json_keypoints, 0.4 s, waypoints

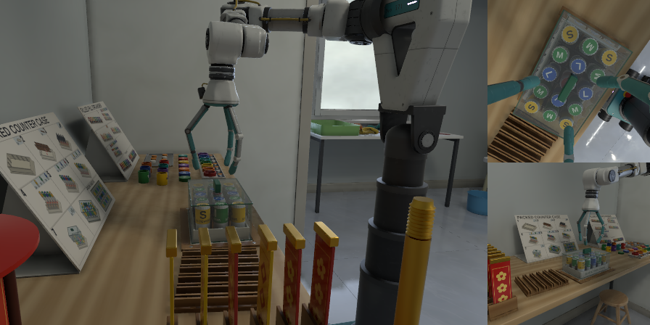R 466 -83 158, 3 0 -100, -100 7 -3, 89, tips 0 -52 200, 43 25 199, -43 25 199. Base. Camera 619 742 349, -25 -95 -21, -97 25 2
{"arm": {"points": [463.0, -83.0, 277.5, 520.3, -86.8, 159.0, 412.1, -78.7, 156.1], "thumb": [0.0, -51.9, 199.5], "index": [43.3, 25.0, 199.2], "middle": [-43.3, 25.1, 199.2]}, "base": [0.0, 0.0, 0.000]}

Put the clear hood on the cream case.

{"arm": {"points": [464.4, -82.4, 355.0, 519.5, -86.4, 235.2, 410.1, -79.1, 234.8], "thumb": [0.0, -51.1, 199.5], "index": [43.5, 25.4, 199.0], "middle": [-44.1, 25.5, 199.2]}}
